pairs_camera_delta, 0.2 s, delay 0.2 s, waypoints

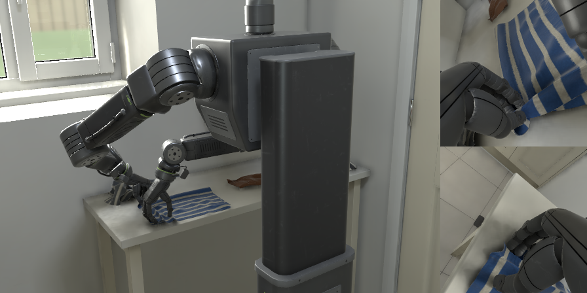R -174 211 1418, 25 90 37, -88 37 -30, 34, tips 12 16 105, 17 63 105, 3 62 105, -11 63 102, -23 64 92. L -246 184 1525, 6 95 30, -76 24 -60, 0, tips 14 -37 102, 19 -50 106, 4 -48 105, -11 -43 102, -23 -45 92. Base. Camera 1420, -3 -96 -29

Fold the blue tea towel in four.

R: position x=+1 y=+4 z=+1 rotation rx=-3.4 ry=-1.9 rz=+6.7 grip=-4 thumb thumb_x=+0 thumb_y=+4 thumb_z=+0 index index_x=+1 index_y=-1 index_z=+0 middle middle_x=+0 middle_y=-2 middle_z=+0 ring ring_x=+0 ring_y=-4 ring_z=+0 little little_x=+0 little_y=-3 little_z=+0 | L: position x=+0 y=+0 z=+1 rotation rx=+0.2 ry=-0.3 rz=-0.2 thumb thumb_x=+1 thumb_y=-13 thumb_z=-6 index index_x=-2 index_y=+11 index_z=-5 middle middle_x=+0 middle_y=+5 middle_z=-2 ring ring_x=+0 ring_y=-1 ring_z=+0 little little_x=+0 little_y=-1 little_z=+0 | base forward=+0 left=+0 turn_left=+0.0
